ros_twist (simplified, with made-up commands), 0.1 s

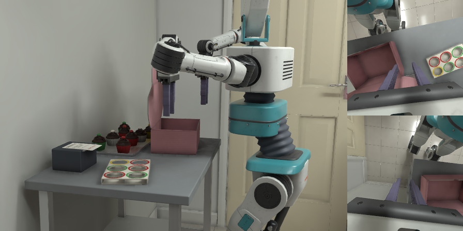R 350 -162 165, 0 0 -100, -22 98 0, 32. L 315 256 176, 0 -1 -100, -21 98 -1, 50. Base. Camera -401 1574 418, 46 -87 -17, -88 -47 1

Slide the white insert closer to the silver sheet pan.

right_twist: {linear: {x: 0.092, y: 0.215, z: -0.048}, angular: {x: 0.02, y: 0.02, z: 0.22}}
right_gripper: {position: 0.032}
left_twist: {linear: {x: -0.028, y: 0.220, z: -0.061}, angular: {x: 0.00, y: 0.01, z: 0.21}}
left_gripper: {position: 0.050}
cmd_vel: {linear: {x: 0.000, y: 0.000}, angular: {z: 0.00}}
